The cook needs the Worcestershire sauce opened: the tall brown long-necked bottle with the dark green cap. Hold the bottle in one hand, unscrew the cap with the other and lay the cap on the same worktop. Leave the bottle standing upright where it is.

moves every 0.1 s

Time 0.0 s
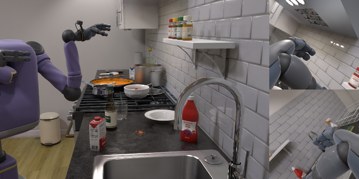C512 R397521498583509555556499417083t517489604i526592607m507592607e307570456 L462500615599513500496534406083t517511604i526408607m507408607e417579593

R499499501 L499499501t500499500i500501500m500501500
R500499502 L501498499502501500500t500489501i500512500m500512500
R501499503500499500500 L503496496505504501500
R505499507500498500500 L507495494509507502500t500485501i500512500m500512500
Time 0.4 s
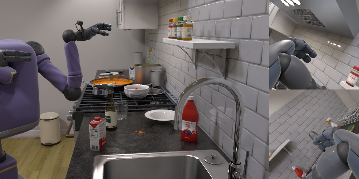C512 R397522499582509556557499418083t517489604i526592607m507592607e308570456 L464499613599514497492539408068t517501605i526418607m507418607e417579594

R509500511500497500500 L510494492512509502500t500489500i500511500m500511500
R511500514500497500500 L512494490514510503500t500493501i500504500m500502500
R512500515500496500500 L511494490515511503500t501481499i500514499m500508500
R513501515500496500500 L509494490515511503500t500493500i500504500m500502500
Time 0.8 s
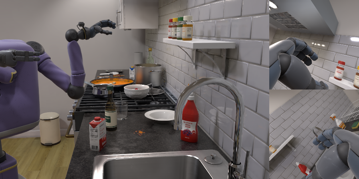C512 R403522505579509561561499421083t517489604i526592607m507592607e313570459 L469497609597520485476557421044t517487606i526428607m507427607e420578600

R513501515500496500500e512497506 L507494490514511503500t501482497i500513498m500507499
R513500515500496500500 L506494491514511503500t499507500i500499500m500499500
R512500515500496500500 L504495492514511503500
R513501516499496500500 L502497491514511503500e508493521
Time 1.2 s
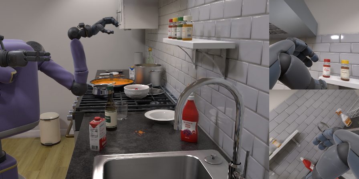C512 R409523512575510565566499425083t517489604i526592607m507592607e318570462 L472496604592529475461571441043t516488606i526429607m507429607e423575607

R513500515499496500500 L501497491515511503500t500506500e508492521
R513500515500496500500 L500498492515512503500
R512500515500496500500 L498498492514512503500
R512501514500496501500 L497498492514511503500
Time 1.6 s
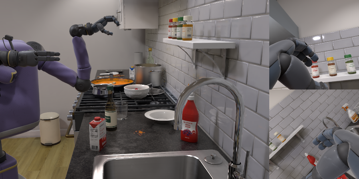C512 R416523519571510570570499429083t517489604i526592607m507592607e324569466 L473496600586540467450579465048t517492606i526428607m507428607e426572615

R512501514500496500500e510495506 L496498491514511503500
R513500515500496500500 L496498491513512503500
R513500515500496500500 L496499492513513504500
R513501515500496500500 L496499492513513504500
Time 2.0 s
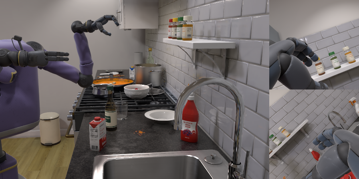C512 R422524526566511574575499434083t517489604i526592607m507592607e329567469 L471496596577552462441581492048t517492606i526428607m507428607e429567621

R512500514500496500500 L496498492513512503500
R512500514500496500500 L496498492513512503500
R512500514500496500500 L496498492513513504500
R513500515500496500500e511492508 L496499492513514504500
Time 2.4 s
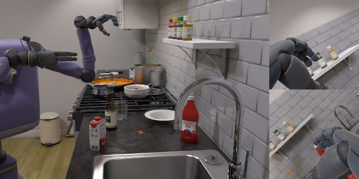C512 R428525532561511578579499438083t517489604i526592607m507592607e334565473 L470496592566564460438576520048t517492606i526428607m507428607e431560625

R513501515500496500500e511492508 L497498492512514504500
R512500514500497500500e511493508 L497498492511513504500
R512500515500497500500 L497498492511513505500e504482515
R512500515500496500500e510489507 L498498493511514505500e501479526
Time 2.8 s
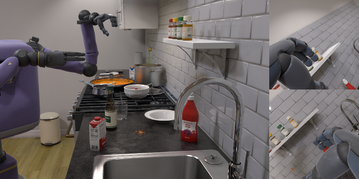C512 R434526539557511582582499443083t517489604i526592607m507592607e339562477 L470497589553575460440566545048t517492606i526428607m507428607e434552630

R512500515500496500500e510483503 L498498494511514505500e500479524
R513500514500496500500e510480501 L498498494510515505500e502480513
R513500513500496500500e511479502 L498498493509515505500e502480510
R512500513500496501500e510478503 L499498492509514506500e502479508
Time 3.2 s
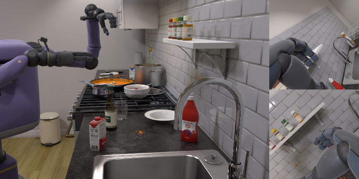C512 R441527546551512585586499448083t517489604i526592607m507592607e343554478 L469497586537585462448553567048t517492606i526428607m507428607e434543638

R512499515500496500500e511477505 L499497494509514506500e501477507
R512499515500496500500e511477507 L498497495508515507500e502479502
R512500515500496500500e511477508 L499498494508515507500e502479499
R512500514500496500500e510476509 L499498493508515507500e502478498
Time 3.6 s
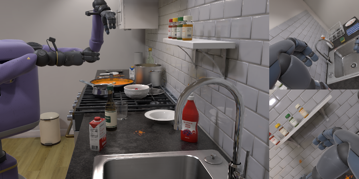C512 R447527553546512588589500454083t517489604i526592607m507592607e348544481 L469497583520593468460538584048t517492606i526428607m507428607e435533639

R511500512500497500500e509477510 L499498494508515506500e503478497
R508499510500498500500e508481509 L499498495507513505500e500480494
R504499507500498500500e505486507 L498498496506509504500e501484496
R501498504 L498498497503505503500e500491498
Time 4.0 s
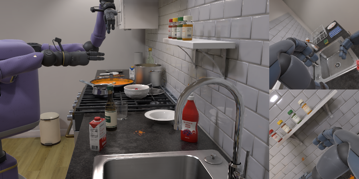C512 R451528557543512590590500457083t517489604i526592607m507592607e351537484 L469497581508596475473526593048t517492606i526428607m507428607e435524638

L498498499501502501500
L498499500
hold
L498499500500500500500
L498498500
hold
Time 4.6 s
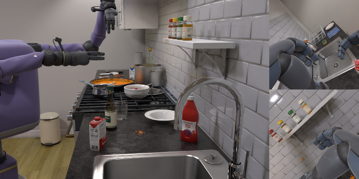C512 R451528557543512590590500457083t517489604i526592607m507592607e351536485 L469497581507597475474526593048t517492606i526428607m507428607e435523638

R496498500
hold
hold
hold
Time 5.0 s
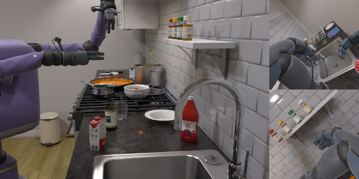C512 R450527557543512590590500457083t517489604i526592607m507592607e351536484 L469497581507597475474526593048t517492606i526428607m507428607e435523638

R498499499 L498500500
R498503499e501509502 L498503500e501505497
R498508500e501522504 L498507499e502511495
R498513500e502530505 L499512499e503516495
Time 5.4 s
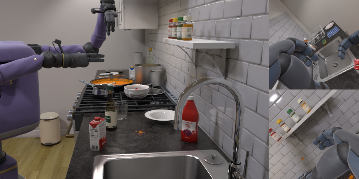C512 R450530557543512590590500457083t517489604i526592607m507592607e351541485 L469500581507597475474526593048t517492606i526428607m507428607e436526637

R499517500500500500500e502534505 L499517499e503520496
R499522500e503538506 L498521499e503524497
R498526500e502542507 L498525500e503527498
R498521500500500500500e502535505 L498520500e503523498
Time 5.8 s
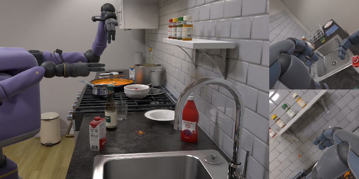C512 R451541556543512590590500457083t517489604i526592607m507592607e351558487 L470510581507597475474526593048t517492606i526428607m507428607e437536636

R498518501e503530504 L498518500e503521497
R498519501e503530504 L498518500e504521497
R498520500e503531504 L499519500e504522497
R498520500e503531504 L498519500e504522497
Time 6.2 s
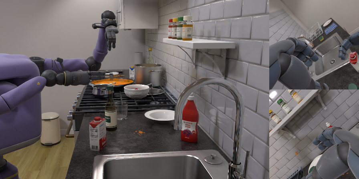C512 R451550557542512590590500457083t517489604i526592607m507592607e352572489 L470519581507597475474526593048t517492606i526428607m507428607e438546636

R498518500e503529504 L498518499e504521497
R498517500e503527504 L498517499e504520497
R498517500e503526504 L498517500e504519497
R498517500e503526503 L498517500e504519498
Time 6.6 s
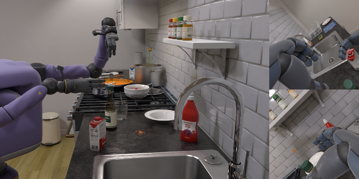C512 R451558557542512590590500457083t517489604i526592607m507592607e353585490 L470528581507597475474526593048t517492606i526428607m507428607e440555635

R498517500e504527503 L498517500e504519497
R498518500e504528504 L498518500e505521496
R498519500e504529505 L498519500e505522497
R498519500e504529506 L498519499e504521498
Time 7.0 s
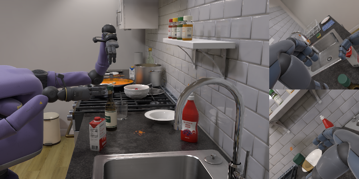C512 R451567556543512590590500457083t517489604i526592607m507592607e355598492 L470537581507597475474526593048t517492606i526428607m507428607e441565634

R498519500500500500500e504528506 L498517500e504520498
R498518501e504528506 L498517500e505520497
R498518501e504528506 L498518500e505521497
R498518500e504528506 L498518500e505521497
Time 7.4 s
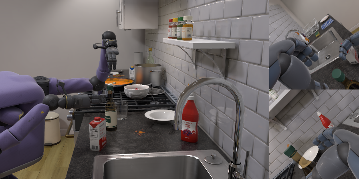C512 R451576556543512590590500457083t517489604i526592607m507592607e356611494 L470545581507597475474526593048t517492606i526428607m507428607e443574634

R498519500e504529508 L497518500e505521498
R498518501e504529508 L497518501e505521498
R498515501e505526506 L497516501e506520496
R497512501e507521501 L497511501e506516494
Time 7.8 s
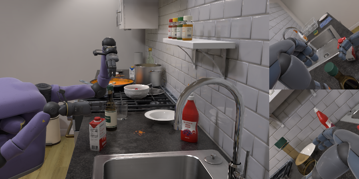C512 R451584557543512590590501457083t517489604i526592607m507592607e358624497 L470553581507597475474526593048t517492606i526428607m507428607e445584633

R497506501e505513499 L497506500e504510496
L497501500
R497498501 L497498501
hold
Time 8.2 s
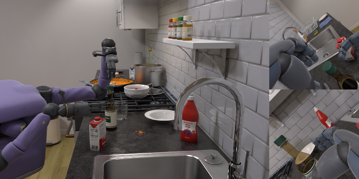C512 R450584557543512590590500457083t517489604i526592607m507592607e359627497 L469554582507597475474526593048t517492606i526428607m507428607e446586632

hold
hold
R502502501499500500500 L499499498501503500500
R506505502e504494495 L499498497502507500500e501496497
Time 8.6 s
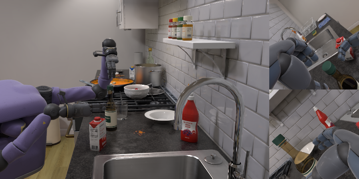C512 R451586557543513590590500457083t517489604i526592607m507592607e359627497 L469554581506597476477525594048t517492606i526428607m507428607e447586632

R509508504499500500500e505490491 L499498495503511499500e501492496
R511509504499500500500e506487492 L499498494504514499500e502490493
R512509505499500500500e507486494 L499498493505516499500e503488490
R512510506499500501500e507485496 L500498492505517499500e503487489
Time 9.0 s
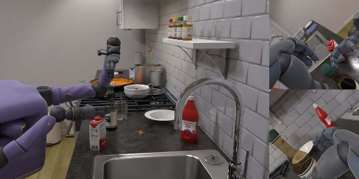C512 R457590560542514589590500457083t517489604i526592607m507592607e361622494 L470554579503598481499519598048t517492606i526428607m507428607e447581630

R512510507499500501500e507485498 L500498492505516499500e502486490
R511509509499500500500e507485500 L499498493505516499500e500484493
R511508509e508482499 L499498493505516499500e499481495
R510507509e509476497 L500498493505516499500e497478496
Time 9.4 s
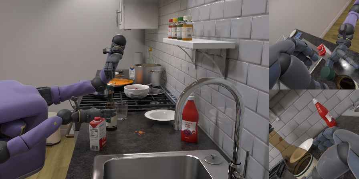C512 R463595564542515589590500457083t517489604i526592607m507592607e364616494 L470554575500599489523511597048t517492606i526428607m507428607e447574627

R507505508e508474496 L500498493505516499500e496476496
R504503506e507476496 L499498493505516499500e495475495
R503502504e506478497 L499498493505515499500e494474493
R502501502t500503501i500497500m500497500e505480498 L499499493505514500500e493474492
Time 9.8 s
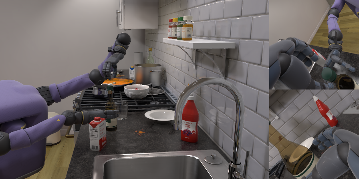C512 R465597566542516589590500457083t517489604i526592607m507592607e367605492 L471553572500600497546503589048t517492606i526428607m507428607e445563625

R500500502t500504501i500495500m500495500e504480499 L499499495504512500500e494477492
R500500502t500504501e503480499 L499499497502508499500e495483493
Rt500504501i500495500m500495500e503485500 L499499498501504499500
Rt500508502i500496501m500498501
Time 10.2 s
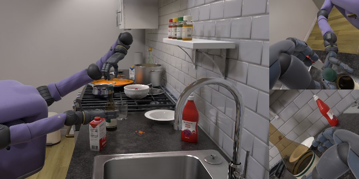C512 R466598567542516589590500457077t517494606i526586607m507586607e369598491 L471553571500600500555500583048t517492606i526428607m507428607e443555623

Rt500502500i500498500m500498500
Rt500507501i500496500m500498500
Rt500512501i500491500m500496500
Rt500498500i500501500m500501500
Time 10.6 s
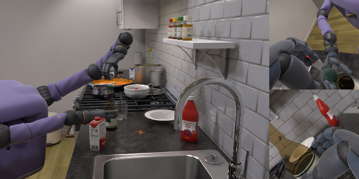C512 R466598567542516589590500457063t517503607i526582607m507582607e369598491 L471553571500600500555500583048t517492606i526428607m507428607e443555623

Ri500502500m500502500
L496498500
Rt500496499
hold
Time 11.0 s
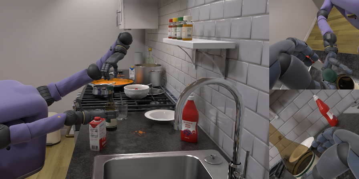C512 R466598567542516589590500457073t517496606i526585607m507585607e369598491 L471553571500600500555500583048t517492606i526428607m507428607e443555623

L498498499
hold
L498499500t500498500i500501500
L497504500t501491499i500506499m500503499
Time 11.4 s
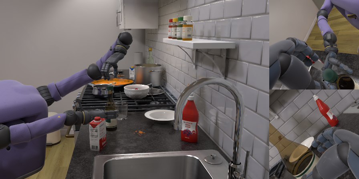C512 R466598567542516589590500457074t517495606i526585607m507585607e369598491 L470553571500600500555500583047t517491606i526428607m507428607e443555623

L495509499t500498500i500501500m500501500
L494513498t501489499i500508499m500504500
L494516498t500502500i500501500m500501500
L495518499501500500500
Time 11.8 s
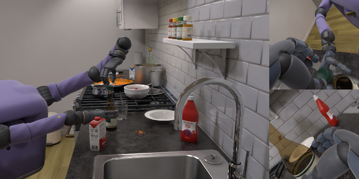C512 R466598567542516589590500457074t517495606i526585607m507585607e369598491 L469560570500600500555500583037t517485605i526432606m507432606e443560627

L496517499t499496500i500506500m500506500
L497514500t500489500i500512500m500512500e500507507
L497510500e499505506
L498505500t500501500i500503500m500502500e500503502
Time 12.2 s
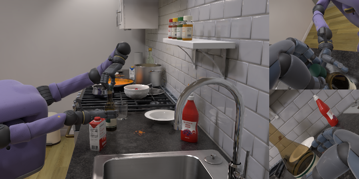C512 R466598567542516589590500457074t517495606i526585607m507585607e369598491 L468566571500600500555500583023t517480606i526441607m507441607e443563631

Lt501492498i500503498m500499499e501501498
Lt502477492i500512494m500504497
Lt504465485i500521489m500509496
Lt503469487m500510497
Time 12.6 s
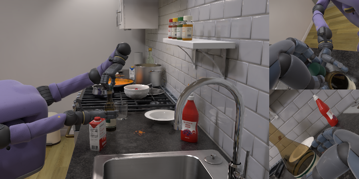C512 R466598567542516589590500457074t517495606i526585607m507585607e369598491 L468566570500600500555500583020t518477604i526441605m507441605e443563631

L498499500t503467486i500525489m500513496
L498497500
L498495499m500513496
L496495496t503467485
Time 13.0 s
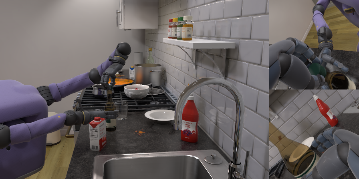C512 R466598567542516589590500457074t517495606i526585607m507585607e369598491 L468566570500600501555499583020t518477605i526441606m507441606e443563631

L495495493
L495496493
Rt500506500i500494500m500494500 L495498494
Rt500511500i500489500m500489500 L497500496
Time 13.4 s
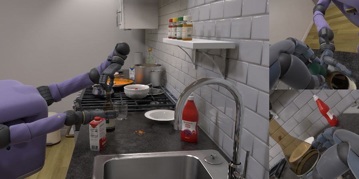C512 R466598567542516589590500457069t517498606i526582607m507582607e369598491 L467566567500600501555499583020t518477605i526442606m507442606e443563630

Ri500489500m500489500 L498501498
Rt500509500i500489500m500489500
Rt500501500i500499500m500501500
Rt501514500i500492499m500498500
